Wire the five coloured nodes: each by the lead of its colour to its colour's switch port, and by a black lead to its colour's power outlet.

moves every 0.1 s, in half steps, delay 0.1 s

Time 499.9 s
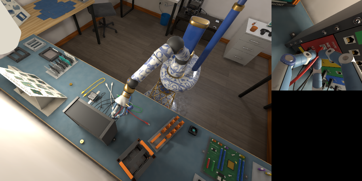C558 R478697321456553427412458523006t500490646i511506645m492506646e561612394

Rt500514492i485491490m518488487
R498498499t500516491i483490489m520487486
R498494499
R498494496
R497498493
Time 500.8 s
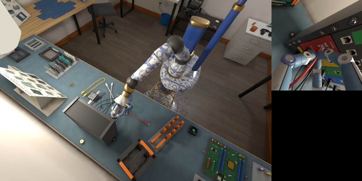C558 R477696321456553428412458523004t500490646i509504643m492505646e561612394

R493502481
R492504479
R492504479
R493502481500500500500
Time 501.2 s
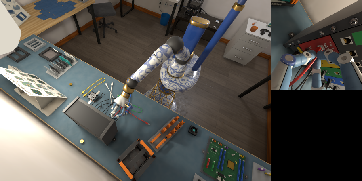C558 R477696320456553428412458523003t500490646i508504643m492504646e561613393

R495502485
hold
hold
R500500493
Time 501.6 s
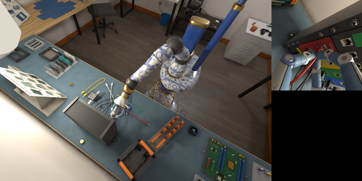C558 R476696320456553428412458523003t500490646i508504643m492504646e561613393

R503498499
R507498504
R507498507
R505500508
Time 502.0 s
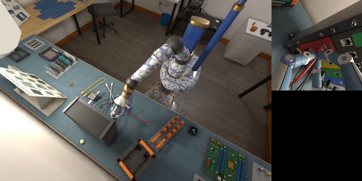C558 R477696320456553428412458523003t500490646i508505643m492506646e562612394

hold
R503500507
hold
hold
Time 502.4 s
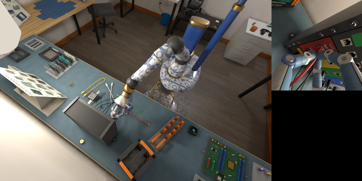C558 R477696320456553427412458523003t500491646i508504643m492506646e562612394

hold
hold
hold
hold
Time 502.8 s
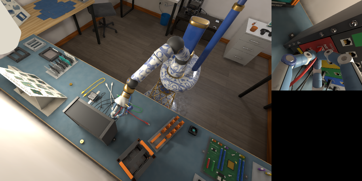C558 R477696320456553427412458523003t500491646i508504643m492506646e562612394

hold
hold
hold
hold
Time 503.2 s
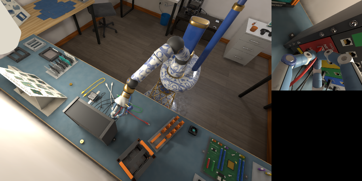C558 R477696320456553427412458523003t500491646i508504643m492506646e562612394

hold
hold
hold
hold
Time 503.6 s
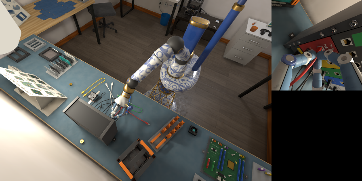C558 R477696320456553427412458523003t500491646i508504643m492506646e562612394

hold
hold
hold
hold
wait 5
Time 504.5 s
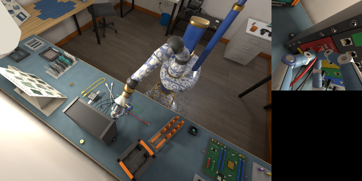C558 R478696320456553427412458523003t500491646i508504643m492506646e562612394

hold
hold
hold
hold
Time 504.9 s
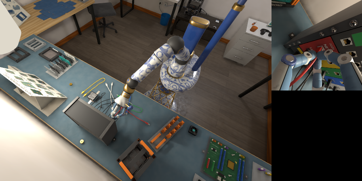C558 R478696320456553428412458523003t500491646i508504643m492506646e562612394

hold
hold
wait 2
R503500507t500516491m521487485
R504498509t500512493i490494493m516489488
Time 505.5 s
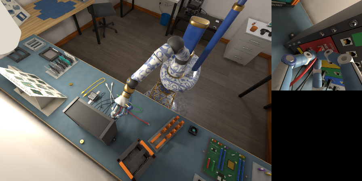C558 R478696320456553428412458523003t500491646i508504643m492506646e562612394

R508492517t500501497i499500499m504496495
R515484526t500491500i508505503m493503499
R525468543t500490501i511506505m489504501
R531456552t500491502i509505504m488504502
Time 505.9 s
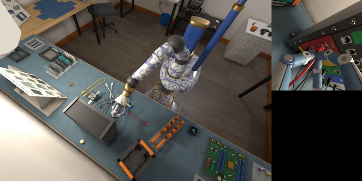C558 R480694324456553428412458523010t500486645i511506644m490507645e565608397

R534448556t500496500m495502501
R533444553t500499500
R528444546
R522450532
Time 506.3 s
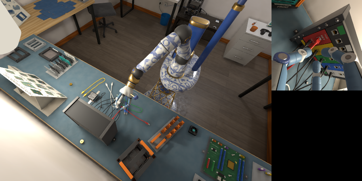C558 R487683335455553428412458523024t500480646i517510647m482510647e573599407

R514462520
R508472514
hold
hold
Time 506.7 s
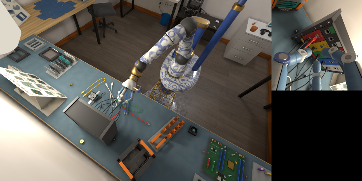C558 R489676339456553428412458523024t500480647i517510647m482510647e577596411

R500500500
hold
hold
hold
B500497500
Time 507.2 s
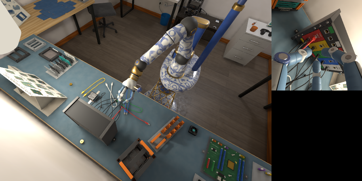C558 R489676339456553428412458523024t500480647i517510647m482510647e577596412

B499489500
B498477500
B498466500
B497458500
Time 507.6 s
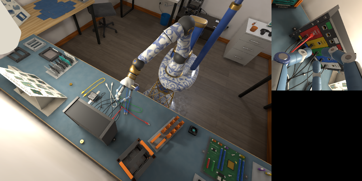C558 R482676344456553428412458523024t500480647i517510647m482510647e570596416

B497454500
B496454500
B497458499
B497464499
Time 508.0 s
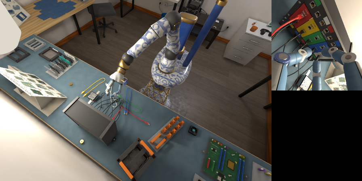C558 R466676354456553428412458523024t500480647i517510647m482510647e554596426

B498474500
B499486500
hold
hold
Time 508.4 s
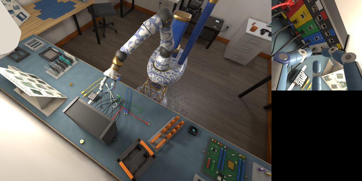C558 R459676358456553428412458523024t500480647i517510647m482510647e547596430

hold
hold
hold
hold
R513496498498498499500
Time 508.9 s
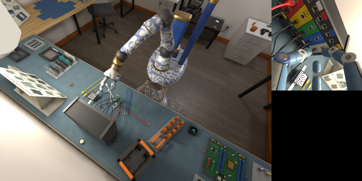C558 R460676358456553428412458523024t500480647i517510647m482510647e548596429

R528496493499496497500
R545502476504494498500
R557512457510492499500
R561522446526494504500
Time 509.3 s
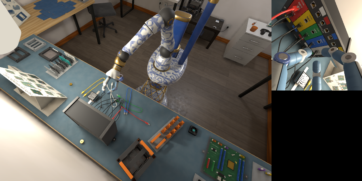C558 R466676354459555427411459520024t500480647i517510647m482510647e551594430

R559528445542500512500
R552526450544506527500
R542524458539506540500
R537532466525504536500
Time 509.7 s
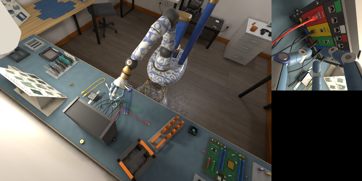C558 R477682344450566444417444507024t500480647i517510647m482510646e557595424

R532534468508502529500
R526532465495500523500
R526540462489496522500
R520556456482492522500
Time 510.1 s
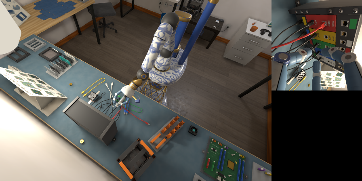C558 R483689337437558449431428505024t500480647i517510647m482510646e552598419

R510560452481492516500
R499558455
R489544468497498501500
R488532478
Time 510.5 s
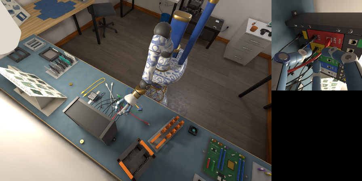C558 R485700327434547441437423509024t500480647i517510647m482510646e543607409

R490520489
hold
hold
hold
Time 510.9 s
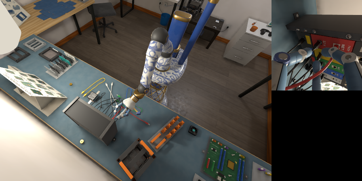C558 R483704325434547441437423509024t500480647i517510647m482510646e541610407

hold
hold
R500498500
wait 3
R493504493
R487512487
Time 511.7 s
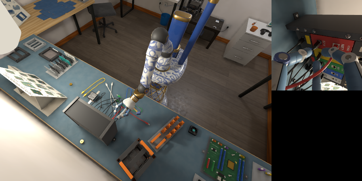C558 R483704325434547441437423509024t500480647i517510647m482510646e541610407

R483514485501498498500
R485514486
R486510489
R488512488
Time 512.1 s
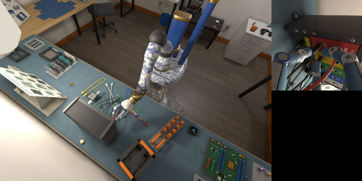C558 R480707322435548440436423508024t500480647i517510647m482510646e538613404

R489508491
R493506493
hold
R498500499
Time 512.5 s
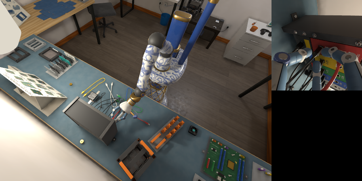C558 R478708320435548440436423508024t500480647i517510647m482510646e537615403

R500500500t500503500i497498500m502499500
Rt500505500i495497500m504498500
Rt500505500m504498500
Rt500505500i495497500m504498500
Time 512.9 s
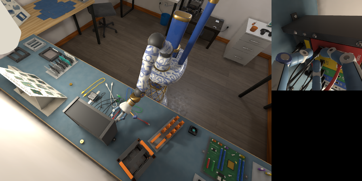C558 R478708320435548440436423508016t500484647i513508647m485508647e537615403

Rt500505500i495497500m504498500
Rt500505500i495497500m504498500
Rt500500499i495497499m504497500
Rt500499500i499499499m504497500
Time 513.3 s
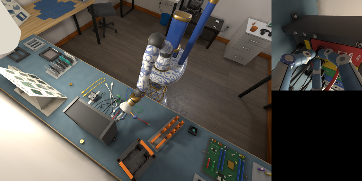C558 R478708320435548440436423508008t500487647i509505648m489506647e537615403

Rt500505498i494496496m504498497
Rt500508497i491495494m507496495
Ri491495495
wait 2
R500498500
R498496499
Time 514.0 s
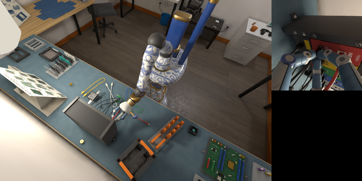C558 R478708320435548440436423508004t500490646i508505646m491505646e537615403

R497496498
R494498494
R494500491m506497497
R493502489t500506498i493496497
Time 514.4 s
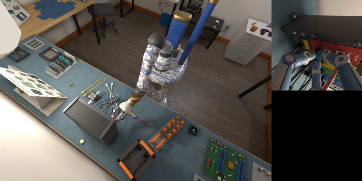C558 R478708319435548441436423508002t500490646i506503645m491504645e538615403

Rt500507497i492496496m508497496
Ri491496495m509496495
Rt500508496i491495494m511496495
Rt500509495i489494493m512495494
hold
R494502494t500511494i487493492m514494492
R497500498
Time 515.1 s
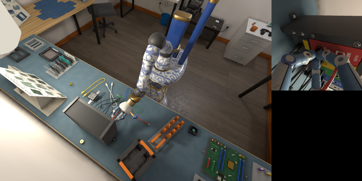C558 R478707319435548441436423508002t500490646i505503645m490504645e538615403

R498498499t500513493i485492490m516493491
Ri484492489m517492490
R498498496t500514492i483491488m517491489
R495500492t500515491m518491488
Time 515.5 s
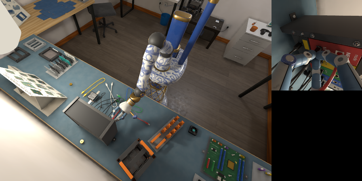C558 R477707319435548441436423508002t500490646i505502645m491504645e538614403

R493500489t500516491i482490487m519490487
R492500486t500517490i481490486m520490486
R489500484
R490500482
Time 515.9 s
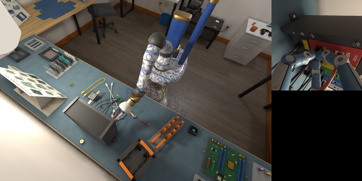C558 R477707319435548441436423507002t500490646i505502645m490503645e538615403

R490502482
hold
hold
R490500482
hold
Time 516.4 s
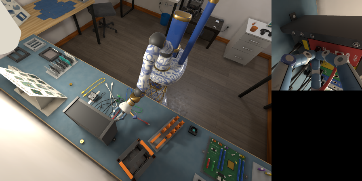C558 R477707319435548441436424507002t500489646i505502645m490503645e538615403

R488500481
R486500477
R484500476
R483502473
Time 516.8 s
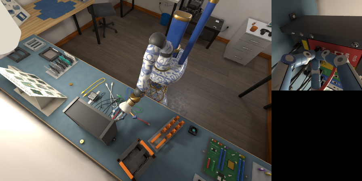C558 R477707319435549441436424507002t500489646i504501645m489502645e538615403

hold
hold
hold
R487504483
R492504490
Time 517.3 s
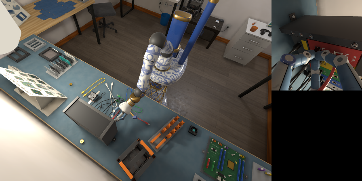C558 R477707319435549441436424507002t500489646i504501644m489502645e539615403

R497506498
R501506503
R503506507
R504504509
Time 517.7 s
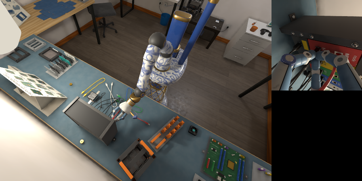C558 R478707319435548440436423508002t500490646i505503645m490504645e538614403

R504502509
hold
Rt500513492i484490487m519490487
Rt500511494i485491489m516491489
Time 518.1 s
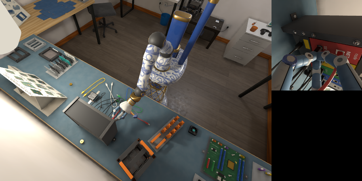C558 R478707320435547440436423508000t500494644i503502644m492504645e538614404

Rt500495502i501500502m497502502
Rt500492502i509504502m495503502
R500500500t500490501i511506501m493505501
hold
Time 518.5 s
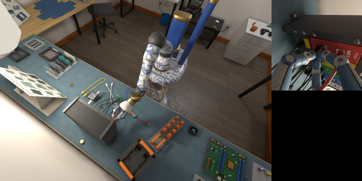C558 R478707321435548440436423508004t500489646i506504646m490505646e538614404

hold
hold
hold
R502496504t500499500i502501500m498501500
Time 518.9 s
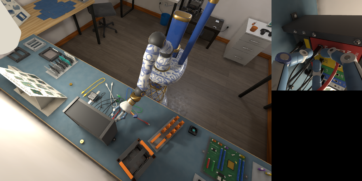C558 R478707320435548440436423508019t500482646i515509646m485508646e538614404

R513486513
R522478521
R524478522
R517484518
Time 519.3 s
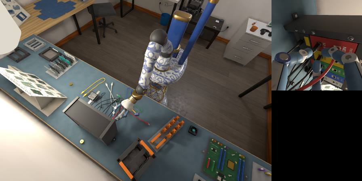C558 R482704324435547440436423508022t500482646i517510646m483509646e541610407

hold
hold
R500500500
hold
R499502497
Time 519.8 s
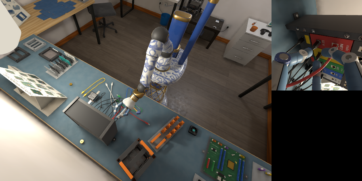C558 R483703325435548440436423508022t500482646i517510646m483509646e542609408

R490510489
R483518482
R479520480
R483516482
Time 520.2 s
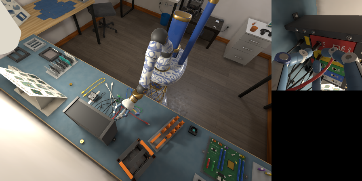C558 R481706322435548441436423508022t500481646i517510646m483509646e539612405

R487512487
R489510491
hold
hold
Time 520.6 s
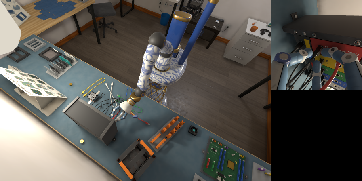C558 R478708320435548441436423508022t500481646i517510646m483509646e538615403

hold
Rt500504500i496498500m503498500
hold
Rt500504500i496498500m503498500
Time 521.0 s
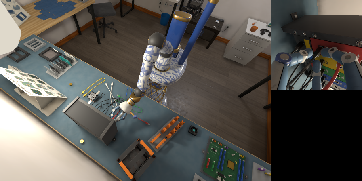C558 R478708320435548440436423508017t500484646i514509646m485508646e538615403

Rt500504500i496497500m504498500
Rt500504500i496497500
Rt500504500i496497500m504498500
Rt500504500i496498500m504498500
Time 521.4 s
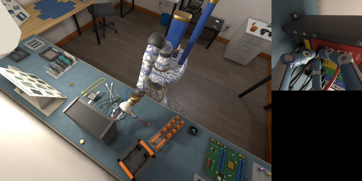C558 R478708320435548440436423508008t500489646i510506647m489506646e538615403

Rt500502500i496498500m504498500
Rt500499500i495497500m499500500
Rt500502499i498499499m502499499
Rt500507497i492496495m509495495
hold
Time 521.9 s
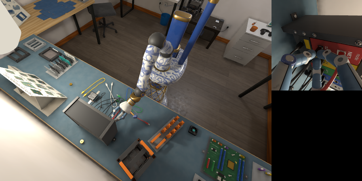C558 R478708320435548440436423508005t500490647i507504647m490506647e538615403

hold
R499498497
R498496496m506495497
R495494492
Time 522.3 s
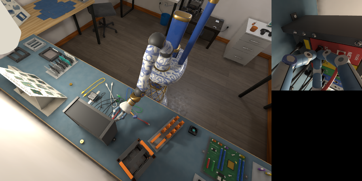C558 R478708320435548440436423508001t500491646i506503646m492505646e538614403

R493496489t500506497i493496496m507495496
R492496486i495497497m507496496
R490498482t500506497
R488498478
